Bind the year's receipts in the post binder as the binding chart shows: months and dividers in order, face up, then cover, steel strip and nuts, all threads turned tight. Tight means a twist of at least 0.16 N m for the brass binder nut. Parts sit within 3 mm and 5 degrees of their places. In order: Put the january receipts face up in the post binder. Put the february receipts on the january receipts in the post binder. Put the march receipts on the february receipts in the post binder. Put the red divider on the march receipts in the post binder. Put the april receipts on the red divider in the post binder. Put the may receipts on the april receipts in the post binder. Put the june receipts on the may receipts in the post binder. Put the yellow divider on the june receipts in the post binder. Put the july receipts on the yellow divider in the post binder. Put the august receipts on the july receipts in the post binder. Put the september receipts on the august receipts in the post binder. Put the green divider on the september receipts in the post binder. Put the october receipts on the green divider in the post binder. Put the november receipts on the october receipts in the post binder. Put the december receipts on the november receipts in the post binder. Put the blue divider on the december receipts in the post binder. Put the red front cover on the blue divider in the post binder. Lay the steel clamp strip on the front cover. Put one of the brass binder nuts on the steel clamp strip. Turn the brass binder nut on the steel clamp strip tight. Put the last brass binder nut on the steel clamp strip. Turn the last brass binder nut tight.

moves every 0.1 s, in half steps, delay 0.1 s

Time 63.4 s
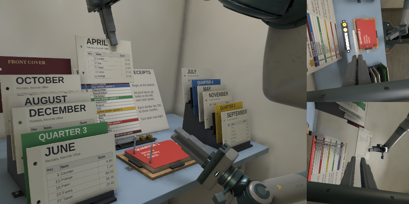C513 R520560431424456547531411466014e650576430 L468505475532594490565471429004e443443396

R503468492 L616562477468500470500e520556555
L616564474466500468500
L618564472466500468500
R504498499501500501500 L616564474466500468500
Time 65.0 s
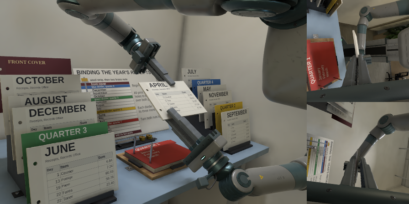C513 R513547434429444542539418457014e641577435 L518533467567557453539418458004e453474418

hold
hold
L500498497
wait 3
R501498499500500500486
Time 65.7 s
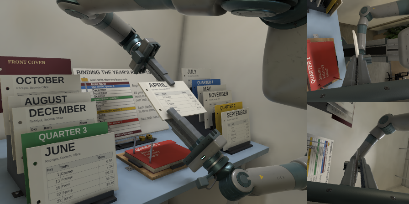C513 R513547434429444542539418457014e641577435 L517533466567557453539418457004e453474418

hold
hold
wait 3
L501500499500500500510
hold
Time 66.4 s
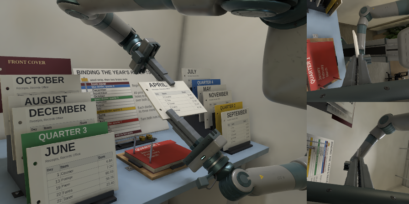C513 R513547434428444542539418458003e641577435 L518533466567557452539418458004e453474418

hold
hold
L492486510e511490515
L473468530
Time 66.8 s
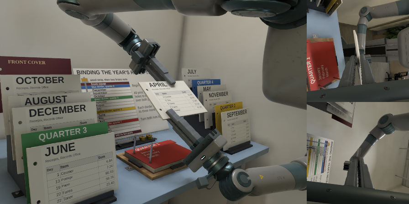C513 R513547434428444542539418458003e641577435 L517533466567556452539418458014e453475418

R501504501497500497500 L462456542
R498516504489500491500 L465458542504500502500
R497532505481500482500 L478476514511498506500
R494544508473500476500 L493500477522496513500
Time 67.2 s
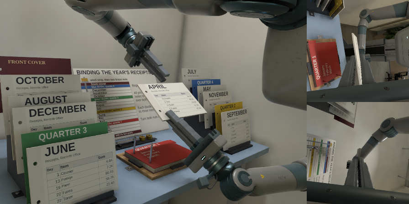C513 R513549434427448544536415461003e641577434 L512527473567557453539419457014e456472421

R493554507469500471500 L503518438532492517500
R493556507466500468500 L511530410537492520500
R493558507466500468500 L514534396539490519500e416464371
R494560508465500467500 L517538388537490518500e425468366
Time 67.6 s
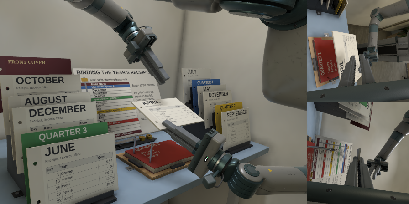C513 R511558436420471552521405478003e646578426 L512530463562571467549432445014e446466409

R495558507468500470500 L518538385537490518500
R498550504472500474500 L518538382536492516500
R499534501480500480500 L517528396530494513500
R500518500 L514516434518496508500
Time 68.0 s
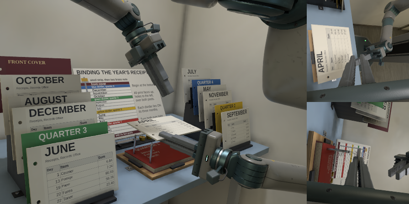C513 R510568437417495555504400497003e650578417 L514537444555583487559451435014e434461386

hold
R503502503499500499500 L505502493
hold
R503498500 L503498497
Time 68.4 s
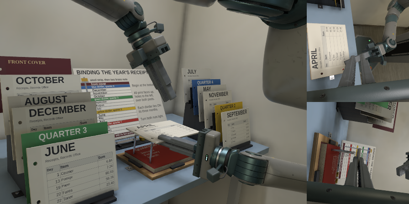C513 R510570437416500555500400500003e650578415 L515539438553584493561456434014e431460377

hold
hold
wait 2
R503498503
L504498499
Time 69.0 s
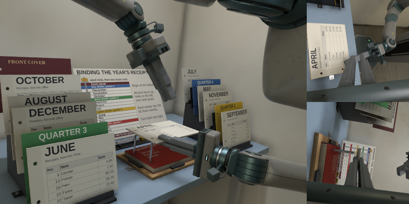C513 R510570437416500555500400500003e650578415 L515539438553584492561456434014e431460377

hold
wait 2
R503502500 L503498500
R501504499500502500500 L504498504
R501506499 L516492526504500499500
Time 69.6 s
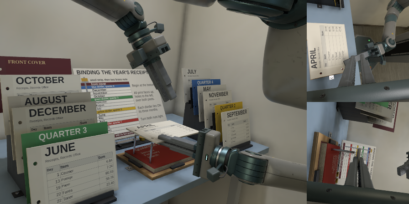C513 R510570438416500555500400500003e650578415 L515539438553584492561456434014e431460377

R501506499 L527486554507498499500
R503510500 L542478589513496499500e523488565
R503514500 L552472612516494499500e534486583
R503518500 L560470626517494498500e539486589
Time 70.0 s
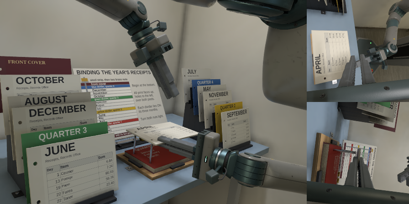C513 R510572438417500556500400501003e650578415 L520536448554584497561459433014e435458387

R503518500 L561470631519494497500
L561470631519496497500
L562472632519496497500
R503500497 L562474632517494498500
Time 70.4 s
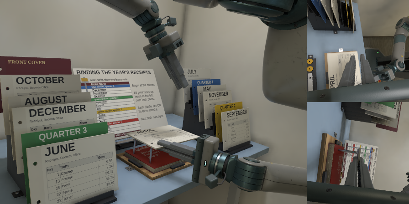C513 R510575438417500556500400501003e650578415 L528532468555583505562464431014e441457399

L561478634517494498500e560504588
L561480634517494498500e565502584
Re498498510 L561482634517494498500
L561486634517494498500
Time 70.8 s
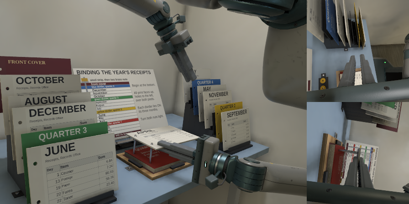C513 R510575438417500556500400501003e650578415 L538528491556582514563469429014e451458414

L558488631516496497500
L552494615514496498500
L543496593511496498500
L528498558
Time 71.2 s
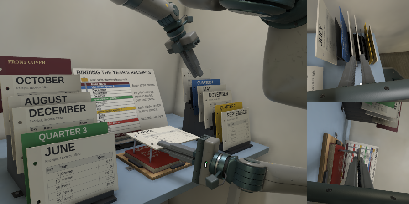C513 R510575438417500555500400501003e650577416 L549527515557579522565474428014e466461430

hold
L502498509
hold
hold
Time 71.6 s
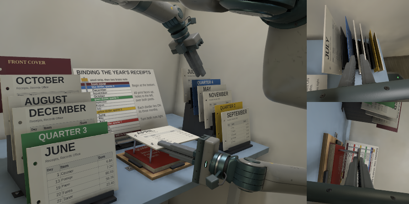C513 R510575438417500555500400501003e650577416 L552527520557579524565475428014e469462432

hold
hold
L500498497
R499498499 L499498496
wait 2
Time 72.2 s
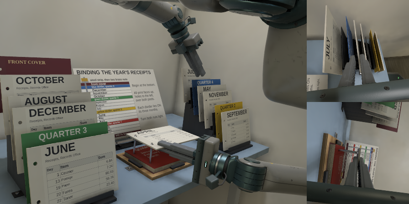C513 R510575438417500556500400501003e649577416 L552527520557578525565476428014e469462432

hold
hold
R501518499 L503512495
R501536499 L506528489
R501550499 L508544485
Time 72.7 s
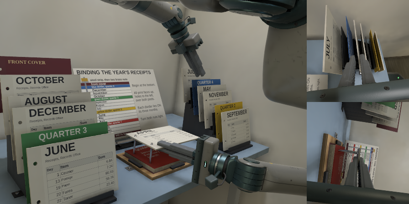C513 R510576438417500556500400501003e649577416 L551527520557578525565476428014e468462432

R500550497 L509552484
R500536497 L509554484
L509552486
L508542488
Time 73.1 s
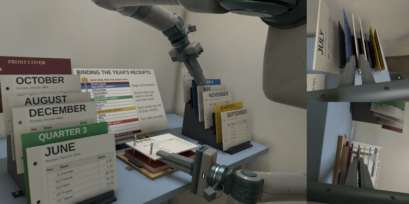C513 R510584438417500556500400501003e649578417 L553535518557578525565475428014e468467432

L508532490
R501498499 L505520493
hold
hold
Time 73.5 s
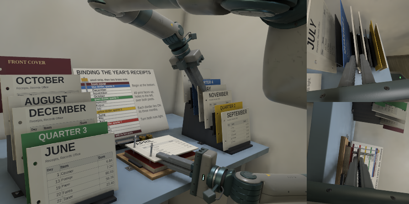C513 R510585438417500556500400501003e649578417 L554542517557578525565475428014e468470432

hold
R501498499501500499510 L501498499501500501486
hold
hold
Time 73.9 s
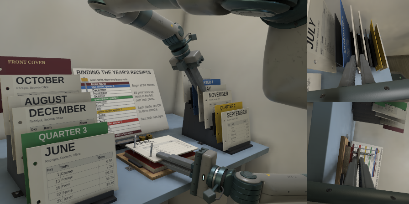C513 R510584438417501556500400501014e649578417 L554542517557579525565476428004e468470432

hold
R503498497 L500496497
R512498495 L497480500
R522498491 L494460505
